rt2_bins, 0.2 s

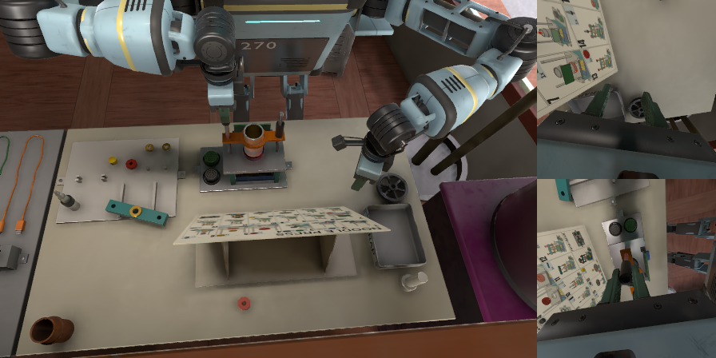R 342 -142 262, 0 0 -100, -100 -1 0, 19. L 459 183 143, 0 0 -100, -91 42 0, 54. Base. Camera 808 -98 866, -44 6 -90, 7 100 4

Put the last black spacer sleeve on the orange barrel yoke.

0 128 128 117 128 128 128 253 128 128 128 128 128 128 130 128 128 128
